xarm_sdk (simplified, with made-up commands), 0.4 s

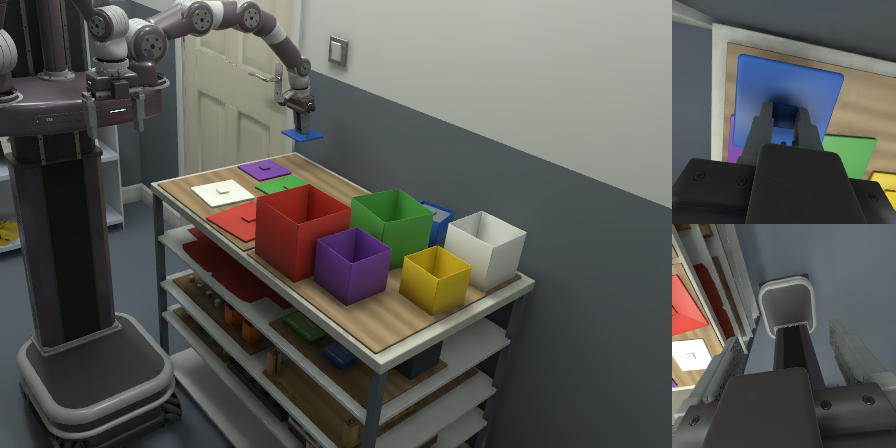R 349 -19 1139, 0 0 -100, 0 -100 0, 94. L 64 754 925, 0 16 -99, 100 0 0, 25. Base. Camera 1606 -545 1619, -63 62 -46, 66 74 9
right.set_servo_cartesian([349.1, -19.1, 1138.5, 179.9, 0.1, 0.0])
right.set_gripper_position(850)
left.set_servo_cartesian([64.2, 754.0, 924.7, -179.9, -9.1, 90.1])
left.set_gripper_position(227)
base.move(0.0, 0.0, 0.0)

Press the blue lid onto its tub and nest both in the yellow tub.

right.set_servo_cartesian([347.3, -19.2, 1139.1, 179.9, 0.1, 0.0])
left.set_servo_cartesian([62.6, 754.0, 924.4, -179.9, -9.1, 90.1])
left.set_gripper_position(0)
base.move(4.7, 0.0, 0.0)
